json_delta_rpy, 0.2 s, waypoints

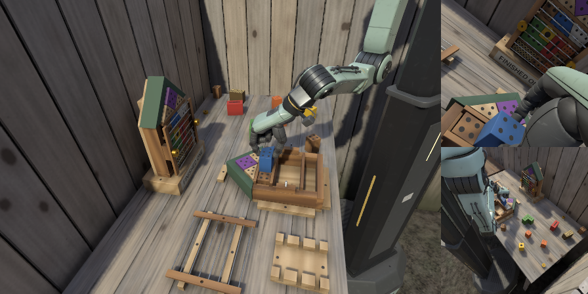R 27 468 134, 1 0 -100, 65 76 0, 19, tips 21 29 149, 21 81 150, 8 54 76, -13 51 67. Base. Camera -517 806 637, 76 -26 -59, -39 -92 -10

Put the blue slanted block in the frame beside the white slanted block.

{"arm": {"position": {"x": 0.0, "y": 0.0, "z": -6.0}, "grip": 0.03, "thumb": {"thumb_x": 2.8, "thumb_y": 26.0, "thumb_z": -7.1}, "index": {"index_x": 3.6, "index_y": -24.4, "index_z": -7.7}, "middle": {"middle_x": 0.0, "middle_y": -0.7, "middle_z": 0.6}, "ring": {"ring_x": 0.1, "ring_y": -0.8, "ring_z": 0.5}}}
